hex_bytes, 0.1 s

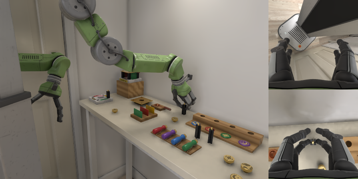R 270 320 854, 40 86 30, 60 0 -80, 13, tips 18 -14 146, 18 15 146, -18 15 146, -18 -16 146. L -395 319 706, -19 85 -49, -81 -42 -41, 126, tips 18 74 147, 18 -74 147, -18 -74 147, -18 74 147. Base. Camera 370, 0 27 96, 100 -1 0

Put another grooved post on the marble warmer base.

7FA7F8807800800800FA98007A083D80089285380089685480076884A800800800800800800000800800800800800800800800800800800800800800800
